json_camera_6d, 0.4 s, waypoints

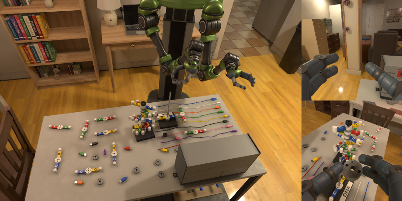R 149 -122 1172, -74 67 3, -62 -70 36, 27, tips 0 -22 146, 12 20 146, -12 24 147. L 553 -88 1131, 44 66 -60, -89 40 -22, 44, tips 0 31 145, 12 -30 147, -12 -30 147. Base. Camera 1837, 2 -70 -72
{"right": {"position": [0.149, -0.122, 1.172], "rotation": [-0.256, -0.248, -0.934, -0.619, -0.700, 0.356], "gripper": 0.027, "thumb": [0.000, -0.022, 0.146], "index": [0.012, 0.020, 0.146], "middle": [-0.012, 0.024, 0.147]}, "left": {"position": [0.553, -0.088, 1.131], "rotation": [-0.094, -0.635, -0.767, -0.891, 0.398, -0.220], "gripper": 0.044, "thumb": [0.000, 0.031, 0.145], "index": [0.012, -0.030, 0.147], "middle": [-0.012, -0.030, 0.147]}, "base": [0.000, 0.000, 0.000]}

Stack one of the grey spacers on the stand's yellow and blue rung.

{"right": {"position": [0.165, -0.106, 1.183], "rotation": [-0.256, -0.248, -0.934, -0.619, -0.700, 0.355], "gripper": 0.025, "thumb": [0.000, -0.021, 0.146], "index": [0.012, 0.021, 0.146], "middle": [-0.012, 0.021, 0.146]}, "left": {"position": [0.553, -0.088, 1.131], "rotation": [-0.094, -0.636, -0.766, -0.891, 0.398, -0.221], "gripper": 0.044, "thumb": [0.000, 0.031, 0.145], "index": [0.012, -0.030, 0.147], "middle": [-0.012, -0.030, 0.147]}, "base": [0.000, 0.000, 0.000]}
